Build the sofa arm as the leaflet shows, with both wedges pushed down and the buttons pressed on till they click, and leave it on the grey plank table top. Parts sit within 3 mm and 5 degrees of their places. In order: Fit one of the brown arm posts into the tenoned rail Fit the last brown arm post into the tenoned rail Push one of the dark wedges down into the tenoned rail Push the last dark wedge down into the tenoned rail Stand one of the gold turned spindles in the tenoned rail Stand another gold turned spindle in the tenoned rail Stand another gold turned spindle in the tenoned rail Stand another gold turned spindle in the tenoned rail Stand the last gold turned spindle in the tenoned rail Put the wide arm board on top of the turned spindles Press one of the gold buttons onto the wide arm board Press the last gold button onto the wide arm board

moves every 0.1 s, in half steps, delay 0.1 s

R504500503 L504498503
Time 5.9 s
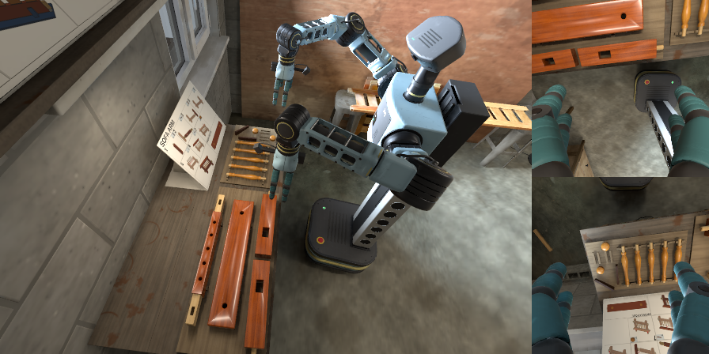C553 R524652475500600500476500403112t519434631i519566631m481566631r481434631e588605517 L519652366500600500524500597112t519566631i519434631m481434631r481566631e586603330

B500502498
B499508492
R502498500 B499517483
B498526474
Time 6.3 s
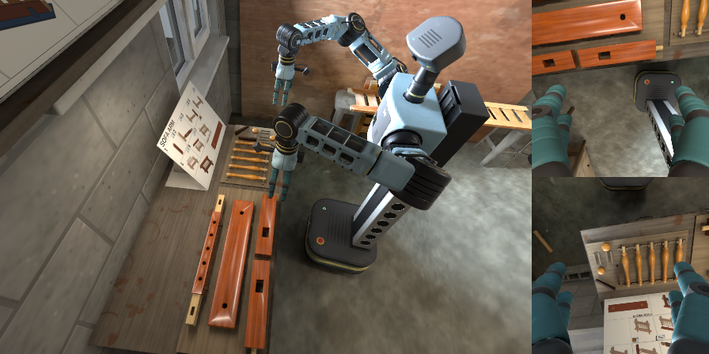C553 R525652475500600500474500404112t519434631i519566631m481566631r481434631e589606515 L517651367500600500526500597112t519566631i519434631m481434631r481566631e583603328

B498534467
B498541460
B498548454
L500500498 B497553448
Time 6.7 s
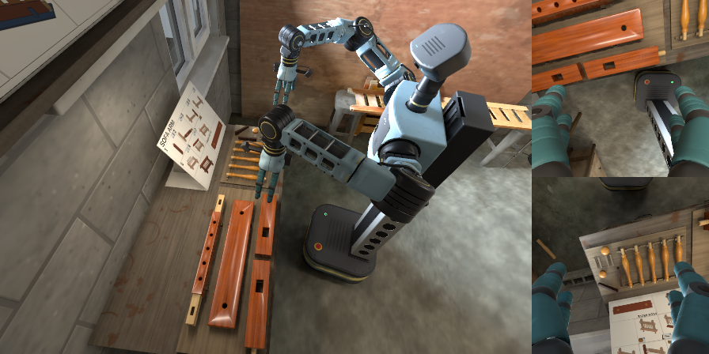C553 R527651471500600500463500407112t519434631i519566631m481566631r481434631e595606504 L507651365500600500537500593112t519566631i519434631m481434631r481566631e568603319

B497557444
B498560441
B498563439
B498564438
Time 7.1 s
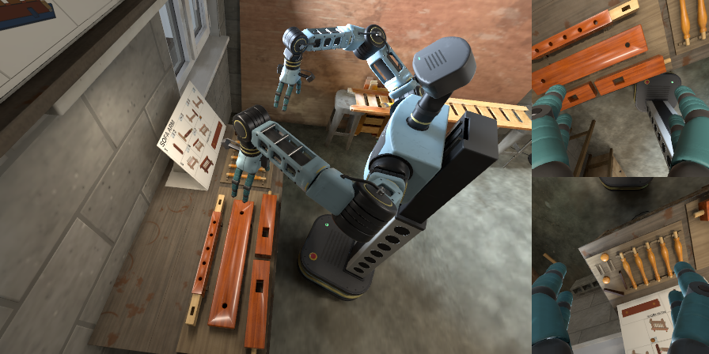C553 R529651466500600500448500415112t519434631i519566631m481566631r481434631e602606487 L491651365500600500552500585112t519566631i519434631m481434631r481566631e544603310

B498563438
B498561440
B498558443
B498554447
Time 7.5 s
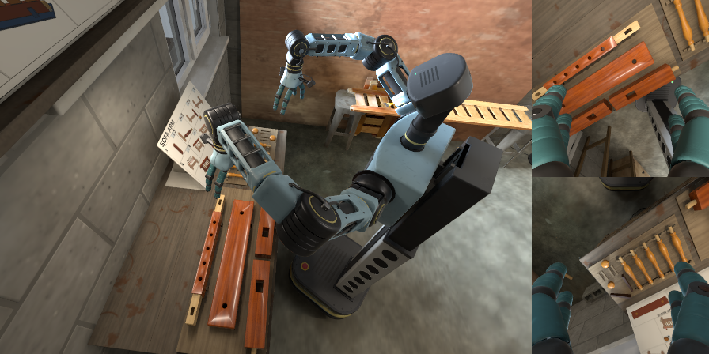C553 R530651461500600500435500424112t519434631i519566631m481566631r481434631e606606473 L477652367500600500565500576112t519566631i519434631m481434631r481566631e524603305

B498549452
B498543458
B498536465
B498528472
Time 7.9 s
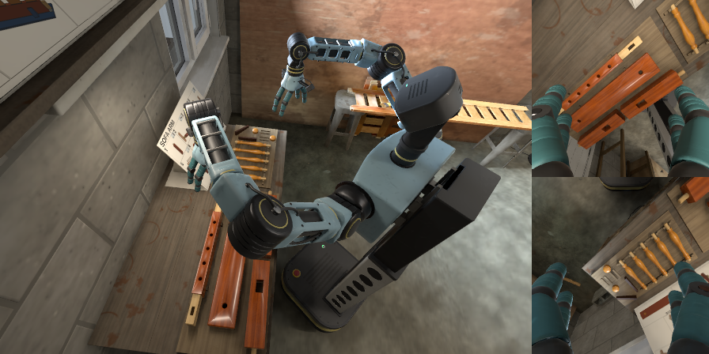C553 R531651457500600500424500435112t519434631i519566631m481566631r481434631e607606455 L464652372500600500575500566112t519566631i519434631m481434631r481566631e498603303

B498520480
B499511489
hold
hold
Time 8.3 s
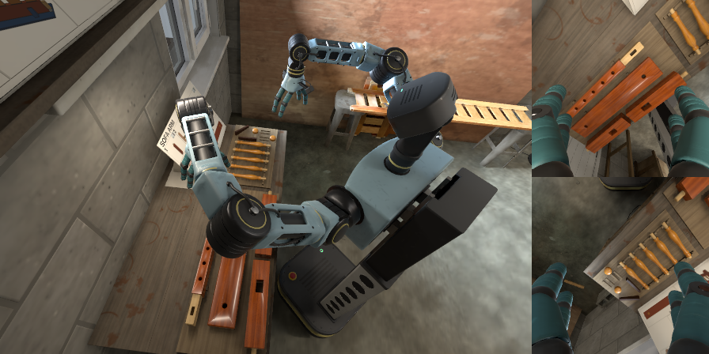C553 R531651456500600500422500438112t519434631i519566631m481566631r481434631e608606451 L461652373500600500578500563112t519566631i519434631m481434631r481566631e492603304

hold
hold
hold
hold
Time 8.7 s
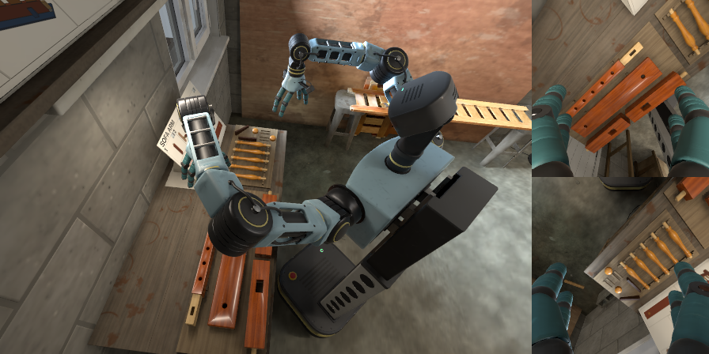C553 R531651456500600500422500438112t519434631i519566631m481566631r481434631e607606451 L461652373500600500578500563112t519566631i519434631m481434631r481566631e492603303

hold
hold
R502500496498488501500t500504500i500496500m500496500r500504500 L504498500500496500500t500495500i500505500m500505500r500495500
R501500490497472502500t500512500i500488500m500488500r500512500 L502498496502490499500t500488500i500512500m500512500r500488500
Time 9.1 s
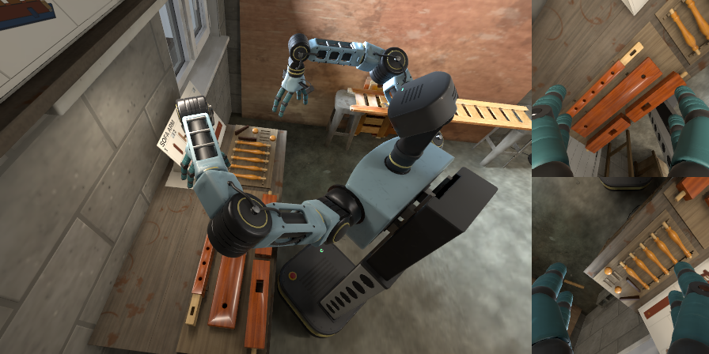C553 R531651456500600500422500437112t519434631i519566631m481566631r481434631e607606451 L461651373500600500578500563112t519566631i519434631m481434631r481566631e492603303

R499502482495452503500t500512500 L502500495503484501500t500488500i500512500m500512500r500488500
R498506476494436501500t500511500i500489500m500489500r500511500 L502504492504478500500t500489500i500511500m500511500r500489500
R497514467493420504500t500510500i500490500m500490500r500510500 L503508489504474500500t500489500i500511500m500511500r500489500
R495520459490406506500t500503501i500495501m500495501r500505501 L502512487503468498500t500489500i500511500m500511500r500489500
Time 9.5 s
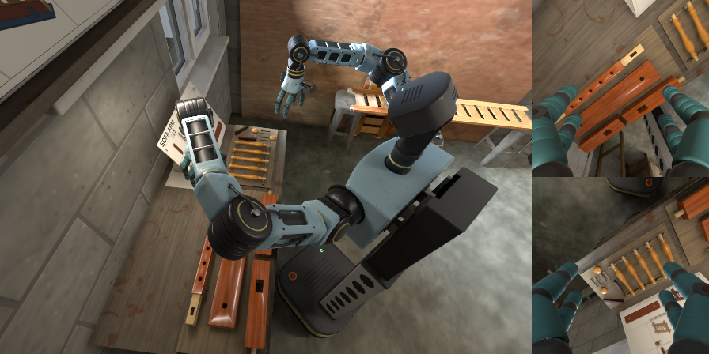C553 R530652452500600497446497416085t519450631i519551632m481551632r481449632e607607452 L461652372501600502570498571084t519550631i519449631m481449631r481551631e492604302

R493526451489398509500t500512500i500481500m500481500r500519500 L502518483503464498500t500489500i500511500m500511500r500489500
R492530445489396509500t500502499i500497499m500497499r500503499 L502524478503460498500t500489500i500511500m500511500r500489500
R490534441491396512500t500501499i500499499m500499499r500501499 L501528474506456499500t500489500i500511500m500511500r500489500
R490536437489396513500i500505499m500505499r500495499 L501534469508452498500t500495500i500510500m500510500r500490500
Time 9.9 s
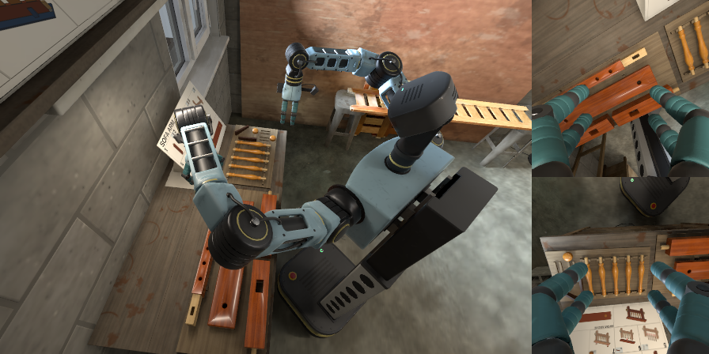C553 R528657444499600490500490400071t519456631i519543631m481543631r481457631e605612454 L460656369501600505554495584058t519536631i519462631m481462631r481538631e493607297

R489538435490394515500 L501538465507450496500t500495500i500505500m500505500r500495500
R489540432489394518500 L500542463507448496500t500499500i500501500m500501500r500499500
R487542429490396519500 L501546461506448494500t500493499i500508499m500508499r500492499
R487544429490396519500 L501548461506448494500t500499500i500501500m500501500r500499500
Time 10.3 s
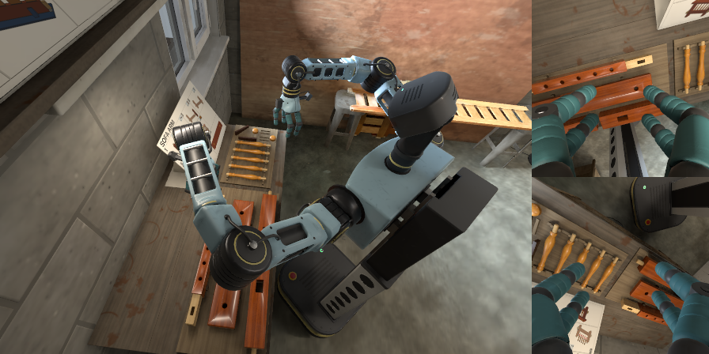C553 R526664433498599484557488418075t519454631i519545631m481545631r481455631e603618455 L460663364501600510527490596047t519531631i519468631m481468631r481532631e493615290

R488546426491396521500 L501548458505448493500t500495499i500508499m500508499r500492499
R488546426491396524500 L500550456505448493500t500502500i500499500m500499500r500501500
R488546426490398527500 L501550458505450493500
R486544427490398527500 L501548458505450493500
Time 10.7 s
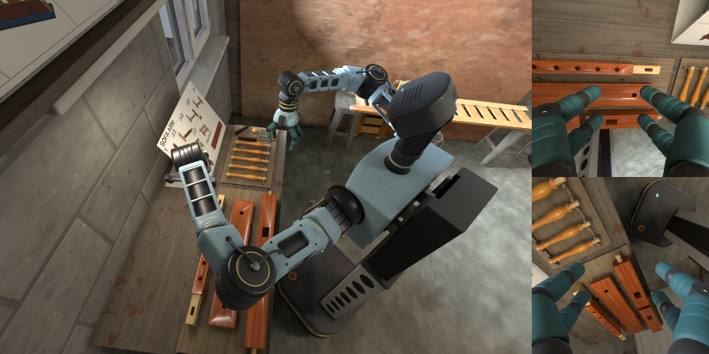C553 R523671421497597478593494464075t519454631i519545631m481545631r481455631e599625455 L459671357502599514498486599043t519530631i519471631m481471631r481529631e497618283

R488544431491398528500e474538491 L501546461505448493500
R488542433492398530500 L499544462507448492500
R489542435491398533500 L499544462507448492500
R489540435492400534500 L499542462506448490500
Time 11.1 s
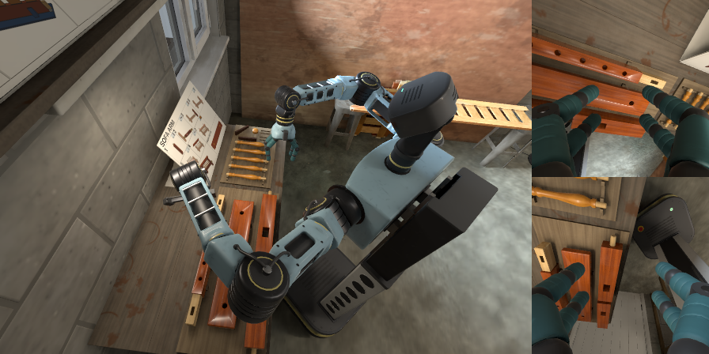C553 R521678410497596471598509520075t519454631i519546631m481545631r481455631e594631453 L459678351502598518470483594045t519531631i519469631m481469631r481531631e502615279

R489542435493400536500 L501544461506448490500
R488542433492400539500 L500546459506450490500
R488544431493400541500 L499550457505450488500
R488546426493402541500 L499550457505450488500
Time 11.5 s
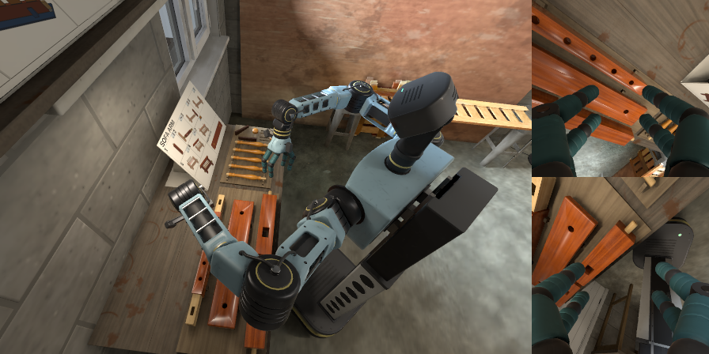C553 R519684401496594466574526562075t519454631i519546631m481545631r481455631e591636452 L458685346502598522447483583045t519531631i519469631m481469631r481531631e506613278

R486548427494402542500 L499552457506450487500
R485548426492404543500 L499550457506450487500
R486548427493404545500 L501548461506450487500
R487550429494404547500 L500546463505452488500
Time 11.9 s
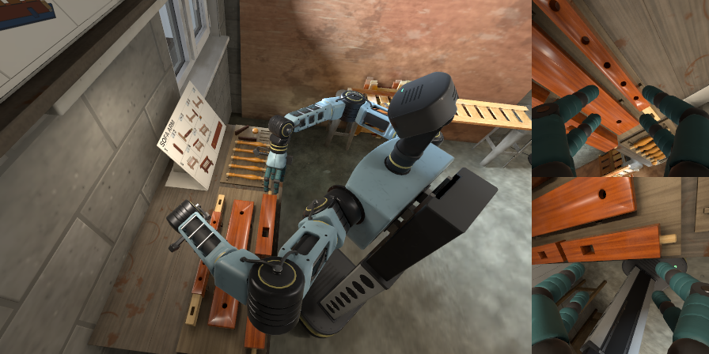C553 R516692389495591460524540588075t519454631i519546631m481545631r481455631e587644448 L458694339503596526425485564045t519531631i519469631m481469631r481531631e508611277

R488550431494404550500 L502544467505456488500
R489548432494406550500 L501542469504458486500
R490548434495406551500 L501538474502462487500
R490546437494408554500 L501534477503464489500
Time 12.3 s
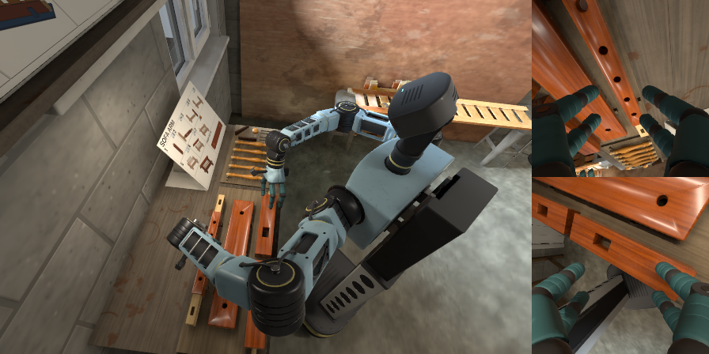C553 R514701376495588453458541581075t519454631i519546631m481545631r481455631e583654441 L457702333503595530409491540045t519531631i519469631m481469631r481531631e509611276

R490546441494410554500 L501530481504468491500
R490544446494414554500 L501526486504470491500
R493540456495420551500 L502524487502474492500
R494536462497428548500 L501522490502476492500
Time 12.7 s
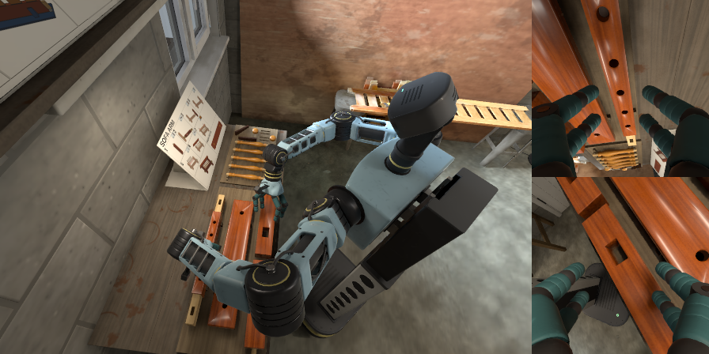C553 R512708367494585447416524548075t519454631i519546631m481545631r481454631e581660436 L457707331503595532403495524045t519531631i519469631m481469631r481531631e508612276

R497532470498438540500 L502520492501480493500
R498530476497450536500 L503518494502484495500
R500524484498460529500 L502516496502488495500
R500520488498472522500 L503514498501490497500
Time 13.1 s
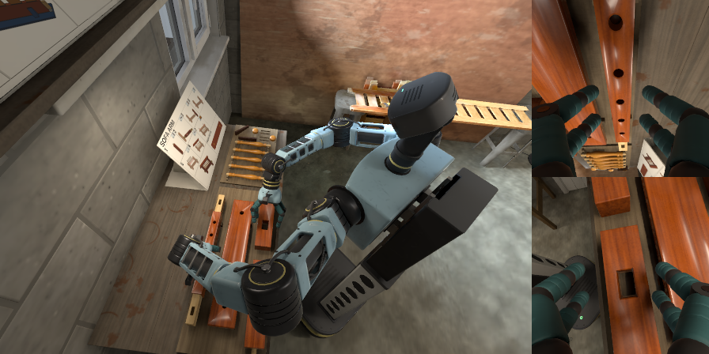C553 R511714363494583444402505519075t519454631i519546631m481545631r481454631e580664433 L457710330504594534401499514045t519531631i519469631m481469631r481531631e507613277

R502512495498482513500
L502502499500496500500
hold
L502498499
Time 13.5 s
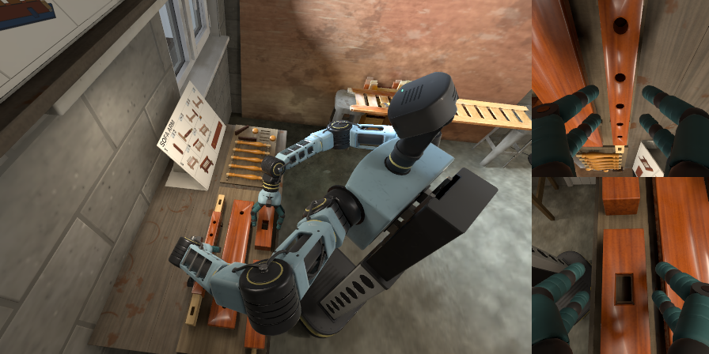C553 R511715362494582443401500511075t519454631i519546631m481545631r481454631e581666432 L457711330503594534401500511045t519531631i519469631m481469631r481531631e506613277

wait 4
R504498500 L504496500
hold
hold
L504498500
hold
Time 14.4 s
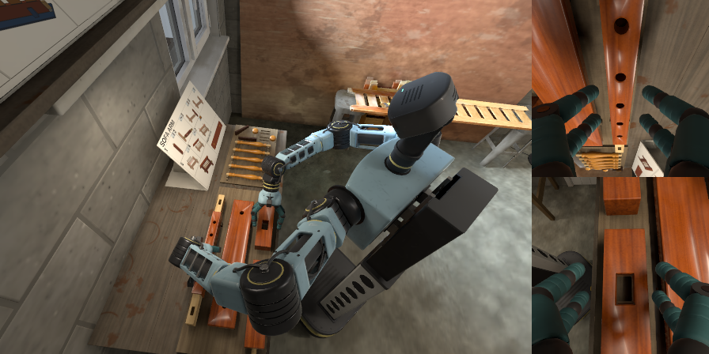C553 R511715362494582443401500511075t519454631i519546631m481545631r481454631e581666432 L457711330503594534401500511045t519531631i519469631m481469631r481531631e507613277

hold
R503498514501500502500
R505500529503500501500
R504500539 L503500501
R504500539
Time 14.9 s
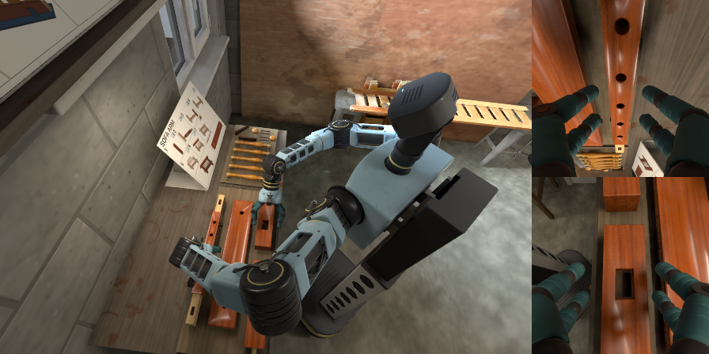C553 R511715366493582444401500511075t519454631i519546631m481545631r481454631e582665434 L457711330503594534401500511045t519531631i519469631m481469631r481531631e507613277

hold
hold
hold
R503498501 L502498499
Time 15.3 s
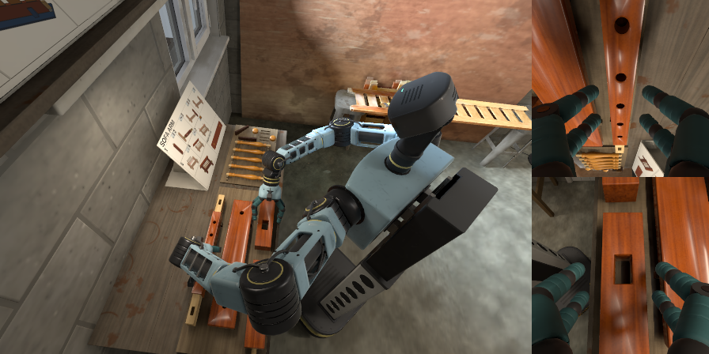C553 R511715369493582444401500511075t519454631i519546631m481545631r481454631e582665435 L457711330503594534401500511045t519531631i519469631m481469631r481531631e507613277

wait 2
R503514501 L502516499502500499500
R503530501 L502534499
R503546501 L500550500
R503552501 L501556502
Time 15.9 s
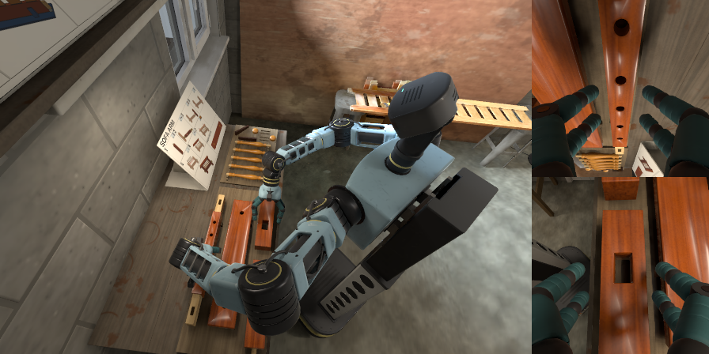C553 R511717369494582444401500511075t519454631i519546631m481545631r481454631e583666435 L457713330504594535401500511045t519531631i519469631m481469631r481531631e506614277

R503548501 L503552501
R504540500 L504542500
R504524500 L504526500
hold
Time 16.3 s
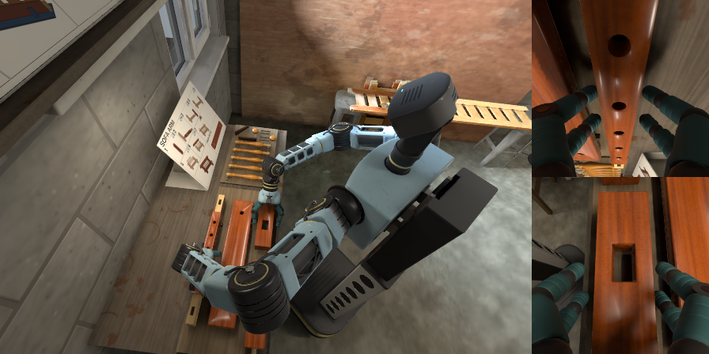C553 R511726369494582444401500511075t519454631i519546631m481545631r481454631e583670433 L457723330504594535401500511045t519531631i519469631m481469631r481531631e501619278

hold
hold
hold
hold
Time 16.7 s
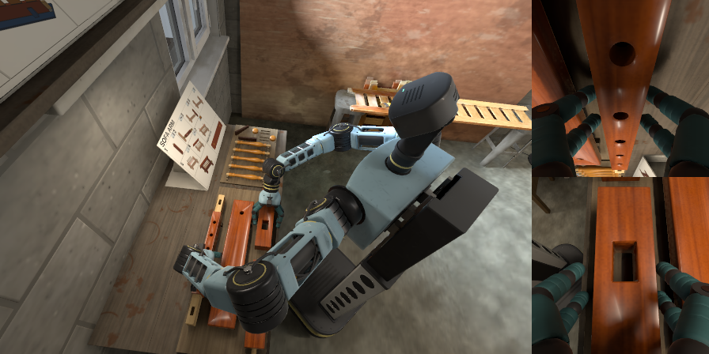C553 R511726369492582444401499511075t519454631i519546631m481546631r481454631e583670433 L457724330504594535401500511045t519531631i519469631m481469631r481531631e501620278

Rm500499501
Rt500506500i500494500m500493501r500506500 Lt500494500i500506500m500506500r500494500
Rt500512500i500488500m500487500r500512500 Lt500488500i500512500m500512500r500488500
Rt500512500i500488500m500487500r500512500 Lt500488500i500512500m500512500r500488500
Rt500506500i500494500r500511500 Lt500497500i500503500m500503500r500497500
Ri500502500m500487501r500501500 Lt500494497i500511496m500512496r500489496
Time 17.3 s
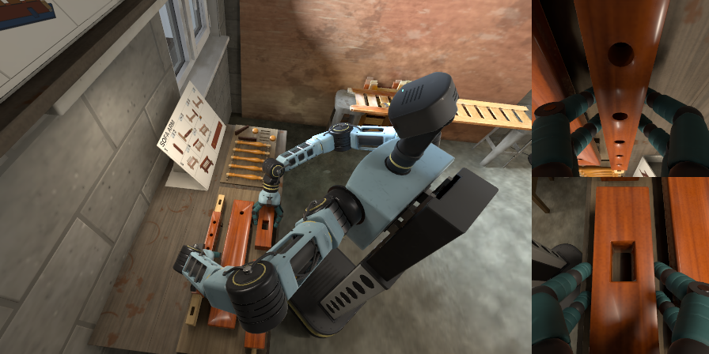C553 R511726369492582444401498511058t519464631i519539631m481544631r481459631e583670433 L457724330504594535401500511029t519522631i519477631m481477631r481522631e501620278

Rt500505499i500492499m500491500r500508499 Lt500484493i500526489m500526489r500475489
Rt500516496i500475495m500475497r500524496 Lt500476488i500537480m500537480r500464480
Rt500525493i500461489m500461491r500539490 L502498499t500477490i500535481r500465481
R503504501t500526492i500459486m500459489r500543487 L502496499i500535481m500535481r500466482
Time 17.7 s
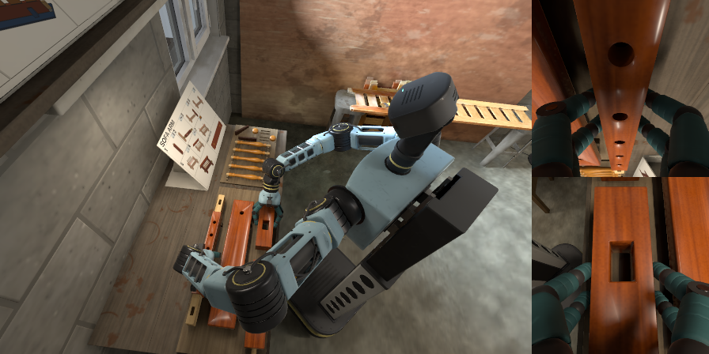C553 R511726369492583444401498511054t519467630i519537631m481538630r481460631e583670434 L457724330504594535401500511025t519520630i519479631m481479631r481520630e501620278

R500492500t500527492m500465491 L502484499
R496478500498500497500i500463488m500470492r500539488 L500470500
R496458500497500495500 L502448499
R497438499i500463487m500469491r500537488 L505432502501500502500
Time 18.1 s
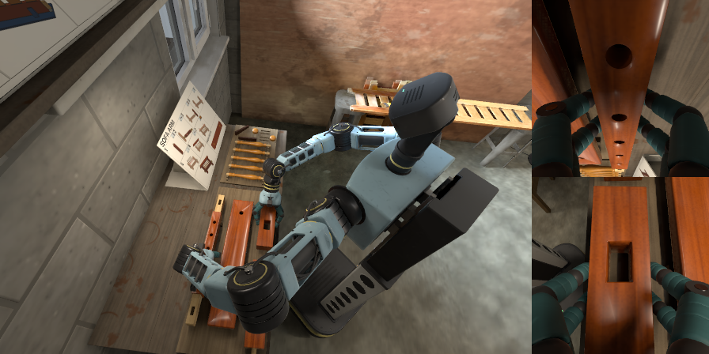C553 R511725369493582444401500511053t519466630i519535631m481535631r481465631e583669434 L457722330504594534401500511025t519520630i519479631m481479631r481520630e502618278

R503426501 L507420501
R505424502 L506416499
R503430501 L503424498500502500500
R502442499 L502436499
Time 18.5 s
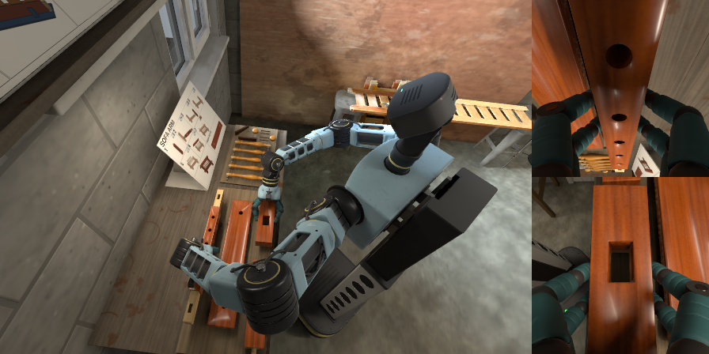C553 R511715369494582443401501511053t519466630i519535631m481535631r481465631e582665435 L457712330503594534401499511025t519520630i519479631m481479631r481520630e507613277

R502454499 L502450499
R502464499 L503460501
R503476501
L504484500
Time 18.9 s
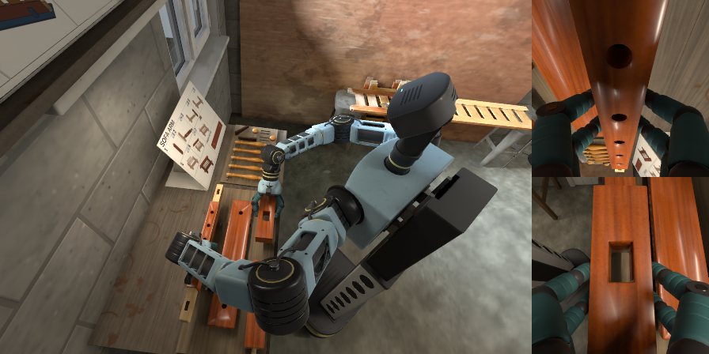C553 R510707369495582443401501511053t519466630i519536631m481535631r481465631e581662436 L457702330503594534401499512025t519520630i519479631m481479631r481520630e511609276

R504492500
hold
hold
hold
R504498500502500499500 B500501505
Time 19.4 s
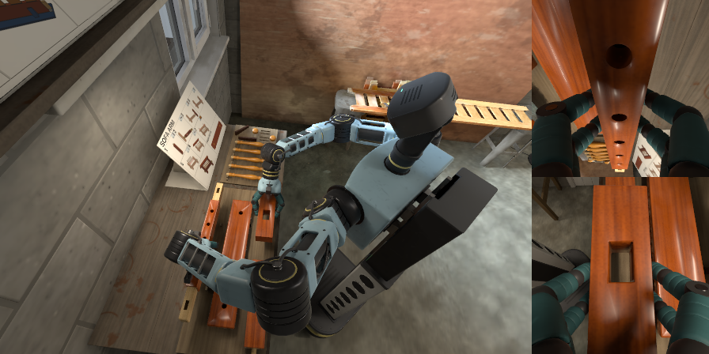C553 R510706369495582443401501511053t519466630i519536631m481535631r481465631e581661436 L457702330504594534401500512025t519520630i519479631m481479631r481520630e511609276

B498502519
B496504537
R503496496 B494506551
B494507555
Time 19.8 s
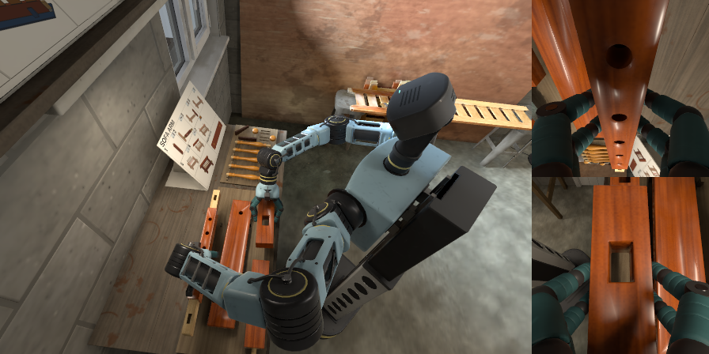C553 R509706361499582443400502504053t519466630i519535631m481535631r481465631e576661434 L459701318501594534400500505025t519520630i519479631m481479631r481520630e515609270

B495506549
B496504534
B498502516
B501502511
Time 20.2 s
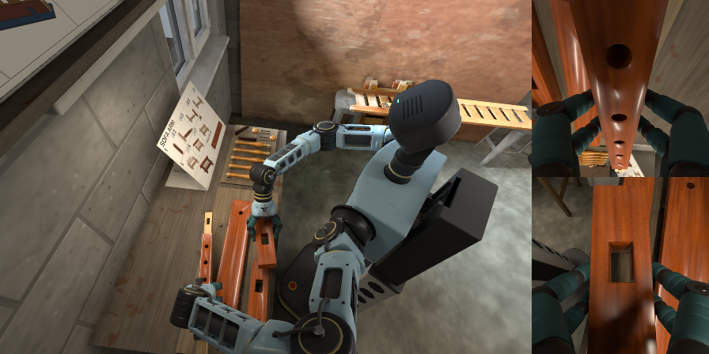C553 R508706345507582444400502491053t519466630i519535631m481535631r481465631e564661426 L464702296497594534400499492025t519520630i519479631m481479631r481520630e527609255

B502504519
B503507534
B503509547
B504511559
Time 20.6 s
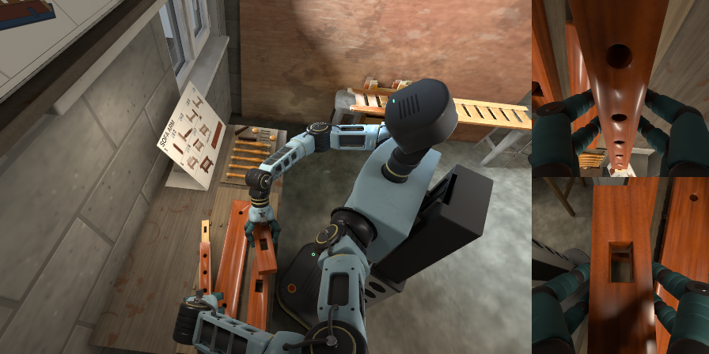C553 R506706339511582444401502484053t519466630i519535631m481535631r481465631e558661423 L465701287494594534401500485025t519520630i519479631m481479631r481520630e530609251

B504513567
B505515573
B505515575
B505515576
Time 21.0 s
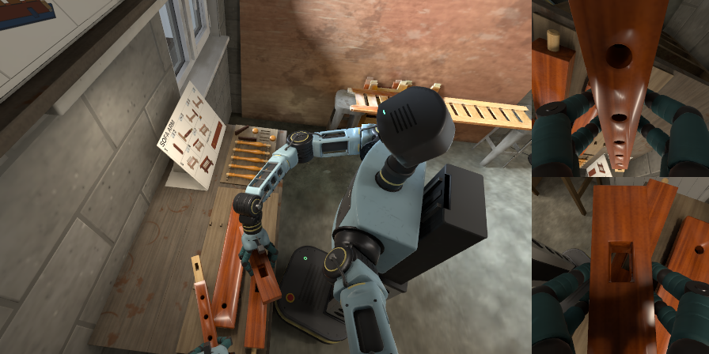C553 R504706316522582447406502465053t519466630i519536631m481535631r481465631e540661410 L475701257488594532406499465025t519520630i519479631m481479631r481520630e545609236

B504515574
Rt500527493i500461486m500467490r500534489 Lt500479491m500536480 B504514569
B504512561
B503510551
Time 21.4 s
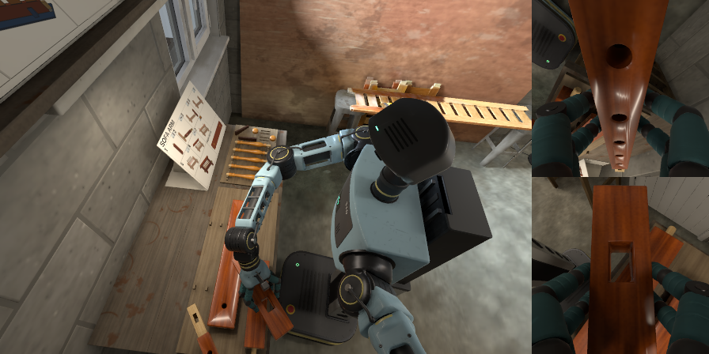C553 R507706292532582453416502446053t519466630i519535631m481535631r481465631e522661392 L491702228481594529416500446025t519520630i519479631m481479631r481520630e564609223

B502507539
B502505525
B501502511
hold
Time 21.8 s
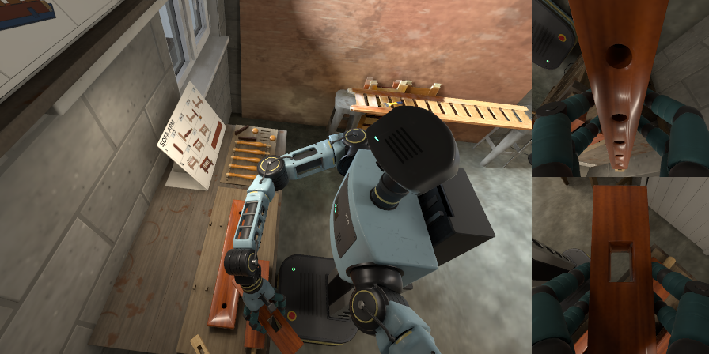C553 R511706282537582457422502437053t519466630i519535631m481535631r481465631e513661380 L501702216478594527422499438025t519520630i519479631m481479631r481520630e577609217

hold
hold
hold
hold
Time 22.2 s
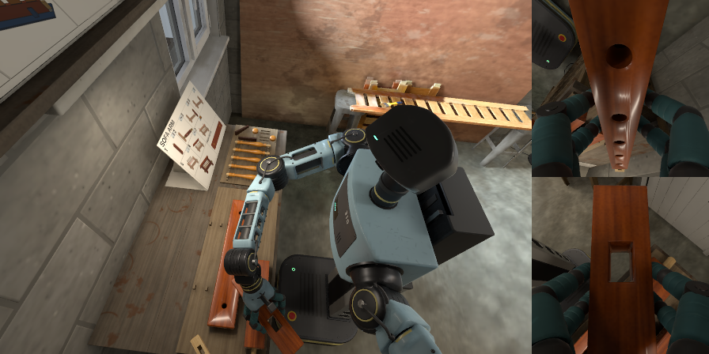C553 R511706282537582457422502437053t519466630i519535631m481535631r481465631e513661380 L501701217478594527421500438025t519520630i519479631m481479631r481520630e577609217

Le504510495
Le516530488
L503494503e528548483
Le533560480
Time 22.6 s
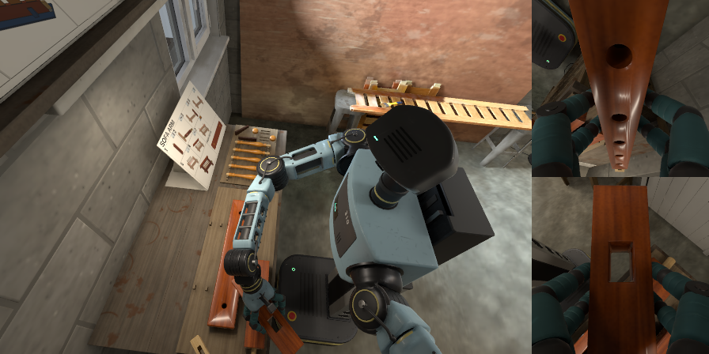C553 R511706282537582457422502437053t519466630i519535631m481535631r481465631e513661380 L501701217479594527421500438025t519520630i519479631m481479631r481520630e579612216

Le534568480
Le528568483
Le527572485
Le520562489
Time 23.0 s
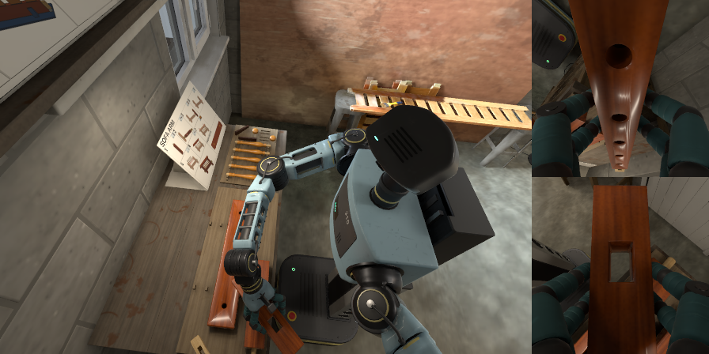C553 R511706282537582457422502437053t519466630i519535631m481535631r481465631e513661380 L501701216478594527421500438025t519520630i519479631m481479631r481520630e584622213

hold
hold
hold
hold
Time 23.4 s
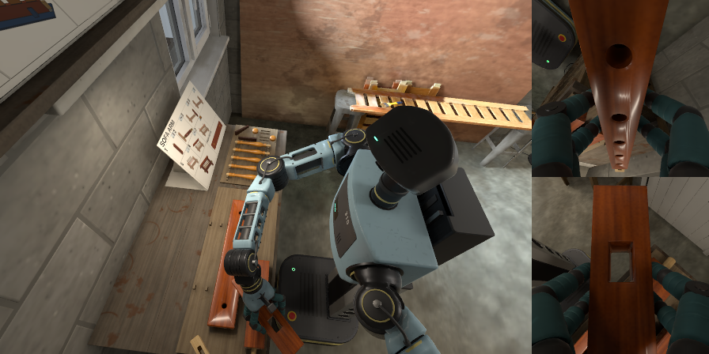C553 R511706282537582457422502437053t519466630i519535631m481535631r481465631e513661380 L501701217479594527421500438025t519520630i519479631m481479631r481520630e586627212

hold
R503484503
R503474503
R503468503
R503470503
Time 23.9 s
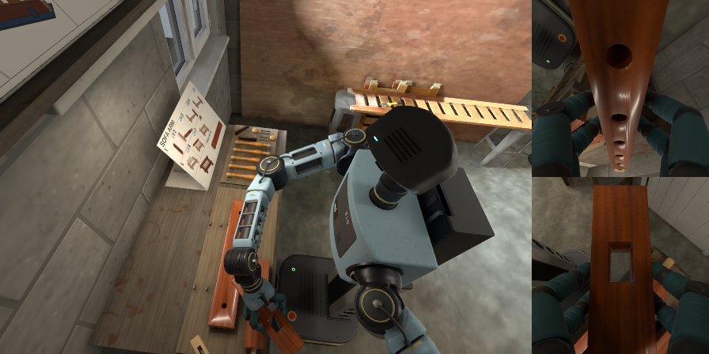C553 R511703282537582457422502438053t519466630i519535631m481535631r481465631e513660380 L501701217478594527421500438025t519520630i519479631m481479631r481520630e586627212

R501478502
Lt500480492i500536480
hold
hold
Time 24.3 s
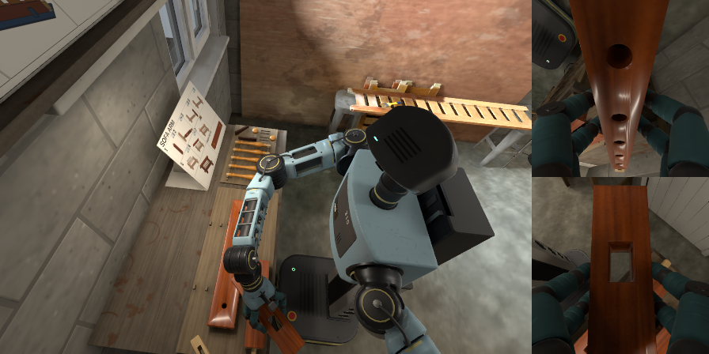C553 R511701282537582457422502437053t519466630i519535631m481535631r481465631e513659380 L501701217479594527421500438025t519520630i519479631m481479631r481520630e586627212

R503496503
hold
Rt500526494i501461486m501467490r501535488 B501497500
B502490499
B502486498
B502489499
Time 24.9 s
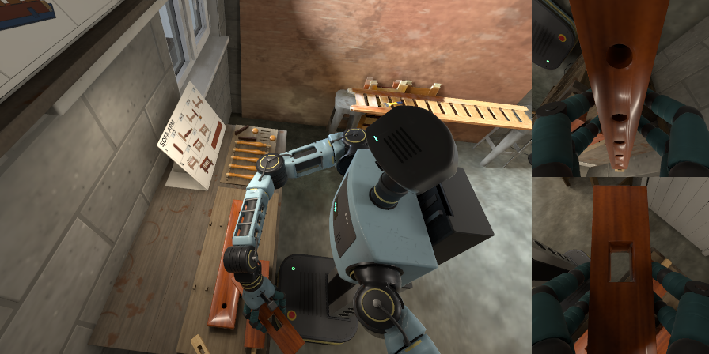C553 R511701283537582457422502437053t519466630i519535631m481535631r481465631e513659382 L501702218478594527421500438025t519520630i519479631m481479631r481520630e586627214

hold
hold
hold
hold
